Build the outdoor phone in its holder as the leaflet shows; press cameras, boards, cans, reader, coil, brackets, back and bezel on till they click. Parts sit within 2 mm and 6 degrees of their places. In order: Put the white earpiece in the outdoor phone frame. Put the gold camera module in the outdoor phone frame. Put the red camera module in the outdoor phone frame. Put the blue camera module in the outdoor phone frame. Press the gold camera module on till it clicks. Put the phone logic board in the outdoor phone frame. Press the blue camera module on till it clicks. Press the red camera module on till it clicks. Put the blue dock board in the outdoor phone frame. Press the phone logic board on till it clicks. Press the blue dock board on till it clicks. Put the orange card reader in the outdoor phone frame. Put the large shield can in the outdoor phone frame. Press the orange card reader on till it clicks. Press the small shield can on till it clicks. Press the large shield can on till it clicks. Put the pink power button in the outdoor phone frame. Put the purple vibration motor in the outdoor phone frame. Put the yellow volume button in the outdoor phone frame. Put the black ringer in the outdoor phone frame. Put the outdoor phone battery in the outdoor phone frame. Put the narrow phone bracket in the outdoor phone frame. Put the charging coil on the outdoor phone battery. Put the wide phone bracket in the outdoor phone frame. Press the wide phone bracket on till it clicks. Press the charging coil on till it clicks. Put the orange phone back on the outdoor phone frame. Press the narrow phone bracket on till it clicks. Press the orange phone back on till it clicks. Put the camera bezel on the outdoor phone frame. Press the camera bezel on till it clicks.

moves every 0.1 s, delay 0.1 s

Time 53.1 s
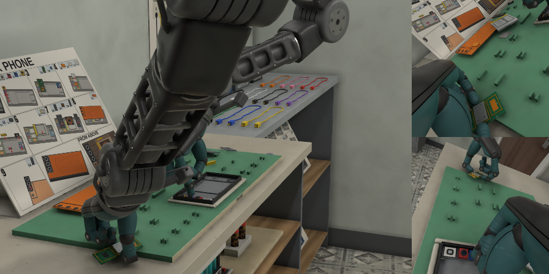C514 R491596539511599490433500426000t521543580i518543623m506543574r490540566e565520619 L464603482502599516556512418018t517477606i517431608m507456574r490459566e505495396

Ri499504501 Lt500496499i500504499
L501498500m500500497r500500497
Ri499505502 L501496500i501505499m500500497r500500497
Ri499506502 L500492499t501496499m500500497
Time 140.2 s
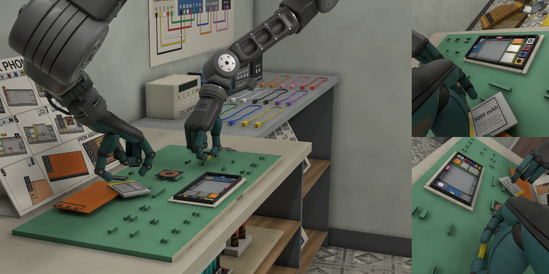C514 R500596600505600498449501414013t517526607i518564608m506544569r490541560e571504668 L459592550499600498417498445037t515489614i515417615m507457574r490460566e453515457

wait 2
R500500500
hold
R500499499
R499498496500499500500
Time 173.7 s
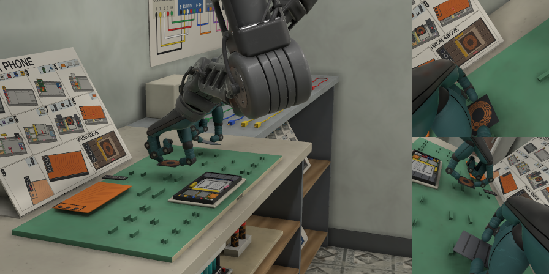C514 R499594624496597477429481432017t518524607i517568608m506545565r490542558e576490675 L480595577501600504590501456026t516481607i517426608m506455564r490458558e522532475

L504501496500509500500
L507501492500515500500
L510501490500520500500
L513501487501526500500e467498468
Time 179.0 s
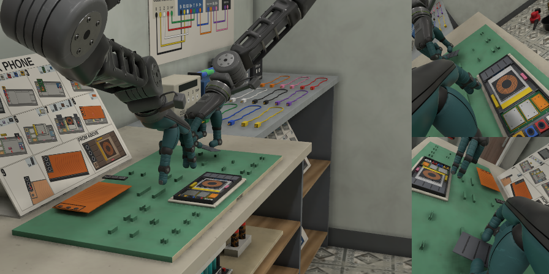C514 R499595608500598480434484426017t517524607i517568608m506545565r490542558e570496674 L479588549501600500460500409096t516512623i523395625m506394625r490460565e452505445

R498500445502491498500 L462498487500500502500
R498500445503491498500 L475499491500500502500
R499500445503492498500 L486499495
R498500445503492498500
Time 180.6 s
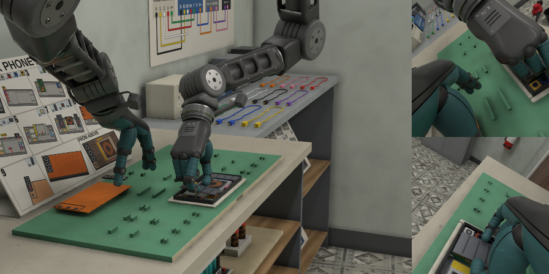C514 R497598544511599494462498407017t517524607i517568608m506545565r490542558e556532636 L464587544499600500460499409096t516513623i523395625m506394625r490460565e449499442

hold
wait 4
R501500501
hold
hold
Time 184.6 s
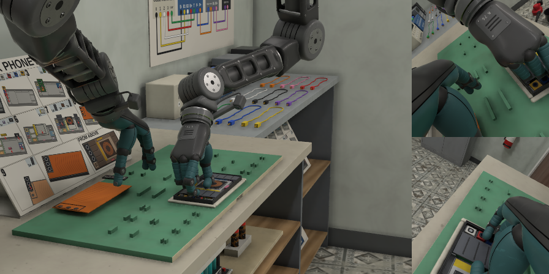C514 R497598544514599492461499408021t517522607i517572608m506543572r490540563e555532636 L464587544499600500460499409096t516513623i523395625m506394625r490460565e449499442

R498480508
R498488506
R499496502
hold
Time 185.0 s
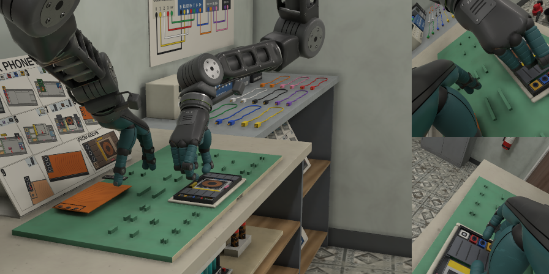C514 R496592546514599492461499408021t517522607i517572607m506544574r490540566e556531639 L464587544499600500460499409096t516513623i523395625m506394625r490460565e449499442

hold
hold
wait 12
R500498500
R500496500
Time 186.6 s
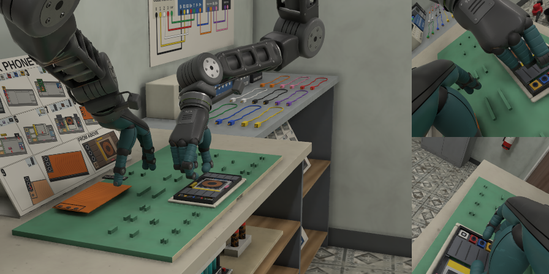C514 R496592546514599492461499408021t517522607i517572607m506544574r490540566e556531639 L464587544499600500460499409096t516513623i523395625m506394625r490460565e449499442

R500496500
hold
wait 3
Rt504502501i500503502m500500502
Rt525515503i499518508m499499515r500500507
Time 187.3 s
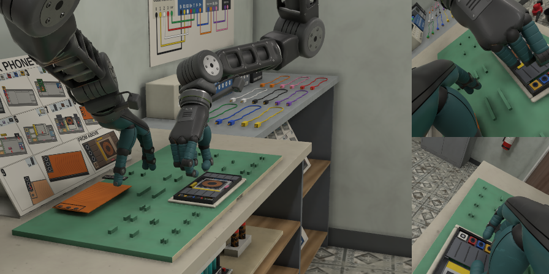C514 R496591546514599492461499408021t517522607i517572608m506544574r490540566e556531639 L464587544499600500460499409096t516513623i523395625m506394625r490460565e449499442

Rt544535496i503546505m497528545r499507532
Rt545552482i505557494m497581544r495548553
Rt523559469i508545486m499601514r493592533
Rt498550469i508523488m501576486r494591501
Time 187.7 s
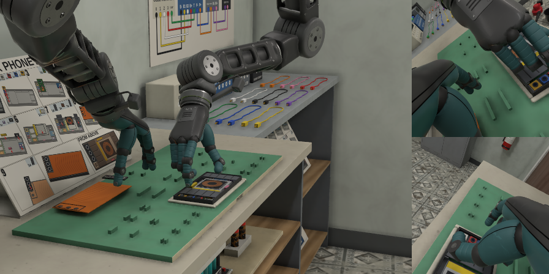C514 R497591546514599493461499408033t567563600i520625611m503595627r487564614e556531639 L464587544499600500460499409096t516513623i523395625m506394625r490460565e449499442

Rt489530480i506511490
Rt494511491i502501499m500507494r500517488
Rt497494506i494480516m499481511r501495504
Rt493479513i490449526m499433515r502455517
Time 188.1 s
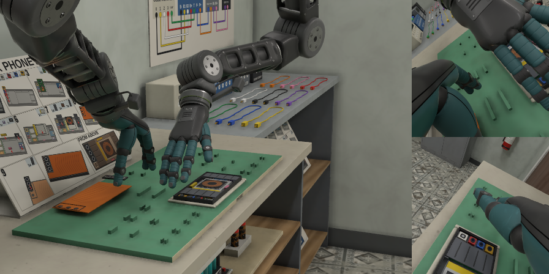C514 R496591546514599492461499408025t562601574i526637604m504647609r483639603e556531639 L464587544499600500460499409096t516513623i523395625m506394625r490460565e449499442

Rt481465514i493424519m501404483r505413497
Rt470457503i498434505m503423457r506415460
Rt471463494i500462497m502465457r505451447
Rt480476495i500490498
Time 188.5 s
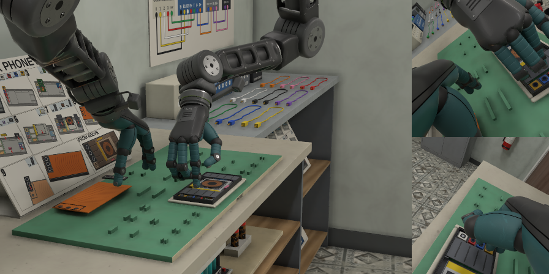C514 R497591546514599492461499408000t537562587i517554626m505546589r489544588e556531639 L464587544499600500460499409096t516513623i523395625m506394625r490460565e449499442

Rt491490496i500498499m500498493
Rt496498497m500500495
Rt498499499
Rt499499498i500501500
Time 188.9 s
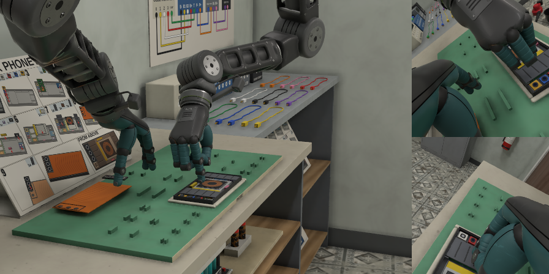C514 R496591546514599492461499408000t524544583i517547624m506544575r490540567e556531639 L464587544499600500460499409096t516513623i523395625m506394625r490460565e449499442

Rt499500498
R500503499501500500500t499501498i500502501
R499507497503500501500i499502501
R499509496503500501500t499501499
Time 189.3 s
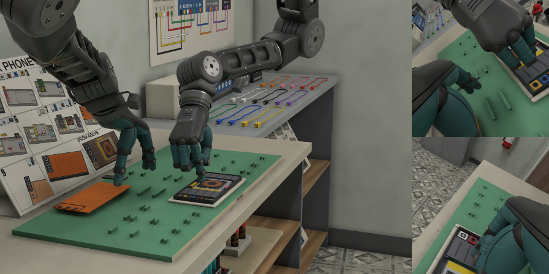C514 R496592546514599494461500408000t522544581i518547624m506544574r490540567e556531638 L464587544499600500460499409096t516513623i523395625m506394625r490460565e449499442

R499508497
R500507500
R500507501
R501508501
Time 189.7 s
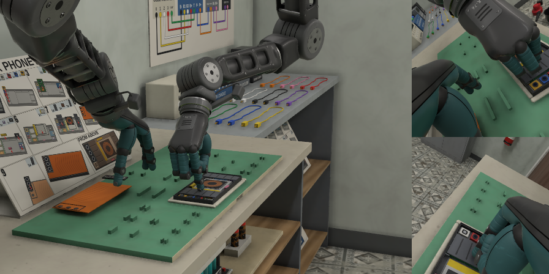C514 R496595545513599495461501408000t521544580i517548624m506544574r490540567e555532637 L464587544499600500460499409096t516513623i523395625m506394625r490460565e449499442

R501511501
R502513503i500501500
R502512504
R503511505
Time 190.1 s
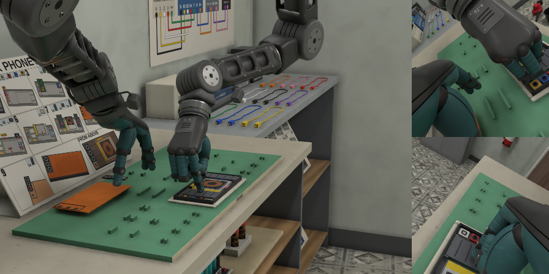C514 R495596544513599494461499408000t521544580i518543622m506544574r490540567e555532636 L464587544499600500460499409096t516513623i523395625m506394625r490460565e449499442

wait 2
Ri499506503
hold
R504507506 L499500501500497500500t499490502i500505501m500505500
R503500506i499507503 L497500500501491500500i500505501
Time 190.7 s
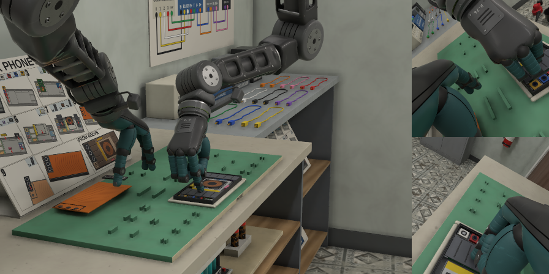C514 R495596544513599494461500408000t521544580i518543623m506544574r490540567e555532636 L464587544499600500460499408096t515512623i523396625m506394625r490460565e449499442

R503496504i498508503 L495501499501483500500t500492501m500505500
R501494502i498507502 L491502497501475500500m500505500
R501493503i499502500 L487502496500467500500m500505500
R504492509i500498499 L485502496501462500500i501494498m499500500
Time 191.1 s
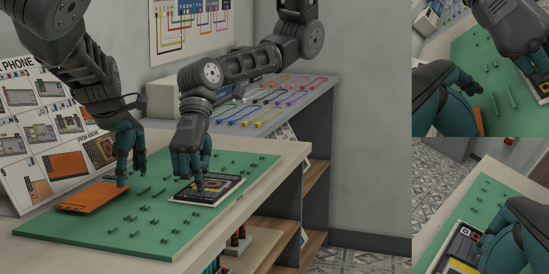C514 R496594546513599495461501408000t521544580i516552626m506544574r490540567e555531638 L461588543499600500487500401085t515502624i523405627m506401625r490460565e457501437

R508493517i501496499 L485502497501459500500t500495501i500495499m500501500
R510496524i501496499 L485503497501458501500t499500500i500494498m500501500
R510501526i500497499 L484503497501457501500t500501500i500498499
R509504523i500499500 L483503496501457501500i501499499
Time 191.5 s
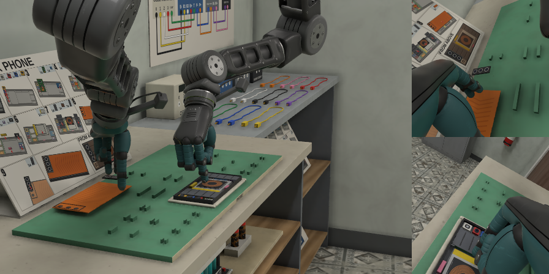C514 R499592553513599496461501408000t521544580i518548624m506544574r490540567e559527645 L454589541499600501544502410084t515501625i523402627m506403625r490460565e475509434

R506505515 L483502495500459502500i501498499m500501500
R503506507 L485502495500462502500e539525516
R501507502 L488502497500469501500i500496498e531521518
R500508500 L491502498500477501500t500499500i500492498m500501500e522516516
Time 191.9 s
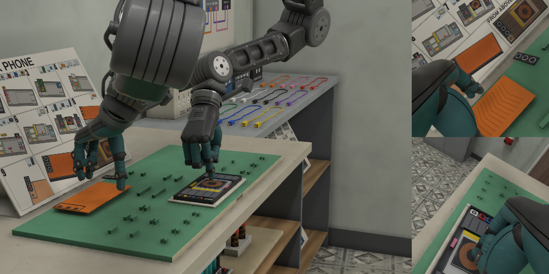C514 R502594559513599495461501408000t521544580i517548624m506544574r490540567e561525648 L448590539497600502585503447083t515502625i524405627m506404625r490460565e490518439

R500508500 L494502499499486501500t500494501i500495499m500503500r500499499e515511512
R500509501 L498503499499493501500t500493501m500504500r500500497e507506507
R501510502 L499503500t500494501r500500497
Lt500505499i500499499m500497500r500500502
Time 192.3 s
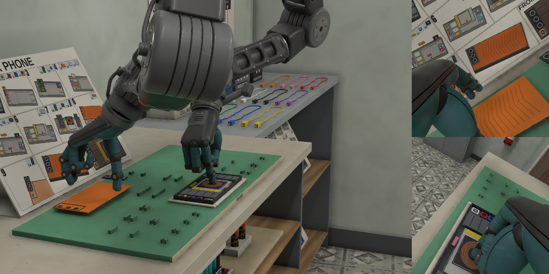C514 R501596558513599494461500408000t521544580i518544623m506544574r490540567e560525648 L446591538496600501593504464079t515497625i524400626m506407625r490460564e494521443

R502509504i499504502 Li500501499
Ri499505502 Li500502499m500497500
Ri499507502
Ri499506502 Li500502500
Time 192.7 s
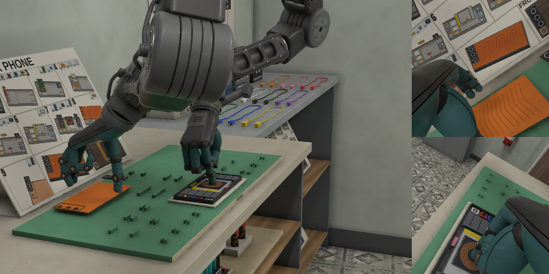C514 R501596558513599494461500408000t521544580i518544623m506544574r490540567e560525648 L446591539496600500593504463085t515503624i523402625m506404625r490460566e494521443

R502508504
R502503503 L498504503500500499500
R502497503i499507502 L497508506i500501500
R501495503i498507502 L497509507
R500493501 L499509504500500499500
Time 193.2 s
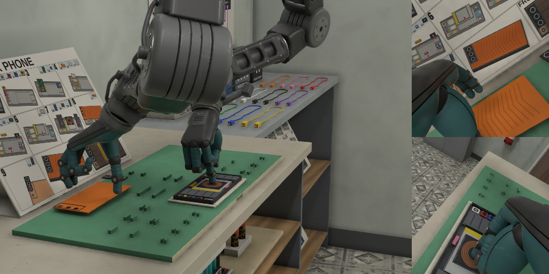C514 R502595559513599496461501408000t521544580i517547624m506544574r490540567e561525649 L445593540497600500593503463084t515503624i523404625m506404625r490460566e494523445

R502493505i500502501 L499509502
R504492511i500499500 L499509501
R508495519i500499500 L500506501
R510498523 L500504500t500495500i500505500m500505500
